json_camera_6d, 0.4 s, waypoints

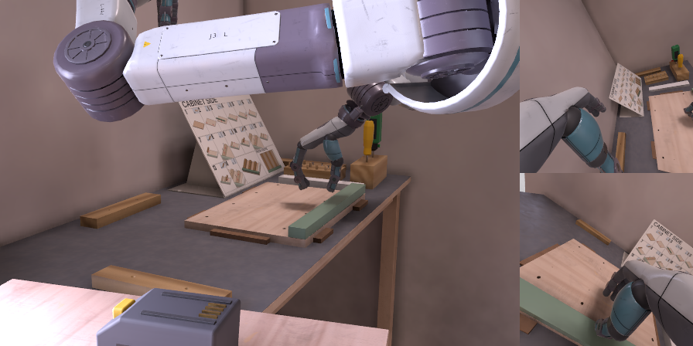R 140 24 1405, 0 98 21, -90 -10 43, 50, tips 22 23 153, 30 93 155, 6 93 154. L -203 -331 1259, 0 98 21, 10 21 -97, 119, tips 21 14 152, 30 -130 154, 6 -130 154. Base. Camera 1259, 0 -98 -21
{"right": {"position": [0.140, 0.024, 1.405], "rotation": [-0.443, 0.190, -0.876, -0.896, -0.097, 0.432], "gripper": 0.050, "thumb": [0.022, 0.023, 0.153], "index": [0.030, 0.093, 0.155], "middle": [0.006, 0.093, 0.154]}, "left": {"position": [-0.203, -0.331, 1.259], "rotation": [0.995, -0.019, 0.096, 0.097, 0.213, -0.972], "gripper": 0.119, "thumb": [0.021, 0.014, 0.152], "index": [0.030, -0.130, 0.154], "middle": [0.006, -0.130, 0.154]}, "base": [0.000, 0.000, 0.000]}

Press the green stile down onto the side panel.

{"right": {"position": [0.183, 0.006, 1.491], "rotation": [-0.445, 0.189, -0.875, -0.895, -0.097, 0.434], "gripper": 0.050, "thumb": [0.022, 0.023, 0.153], "index": [0.030, 0.093, 0.155], "middle": [0.006, 0.093, 0.154]}, "left": {"position": [-0.202, -0.330, 1.259], "rotation": [0.995, -0.019, 0.096, 0.098, 0.212, -0.972], "gripper": 0.119, "thumb": [0.021, 0.013, 0.152], "index": [0.030, -0.130, 0.154], "middle": [0.006, -0.130, 0.154]}, "base": [0.000, 0.000, 0.000]}
